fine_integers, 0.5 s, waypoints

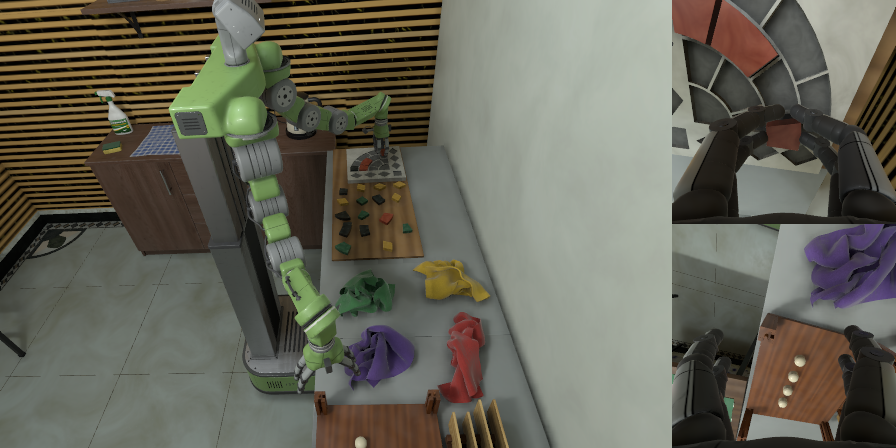R 244 -605 179, 0 0 -100, 96 28 0, 126, tips 18 -74 147, 18 74 147, -18 74 147, -18 -74 147. L 478 597 63, 0 0 -100, -17 99 0, 5, tips 18 14 143, 18 -7 142, -18 -26 147, -18 26 147. Base. Camera 325 -1084 1129, -4 74 -68, 100 0 -6
24376,-60512,17945,18778,25130,6,12610,1842,-7385,14667,1842,7367,14672,-1842,7368,14672,-1842,-7368,14672,47786,59734,6311,2676,-31287,-28,500,1832,1372,14346,1842,-727,14189,-1842,-2575,14688,-1842,2607,14650,0,0,0

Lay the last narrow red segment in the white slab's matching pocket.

24371,-60495,17958,18781,25135,18,12610,1842,-7381,14668,1842,7362,14675,-1842,7362,14675,-1842,-7362,14675,47778,59764,5280,2688,-31347,-15,493,1832,1353,14338,1842,-689,14159,-1842,-1075,14237,-1842,1186,14219,11,-8,-1
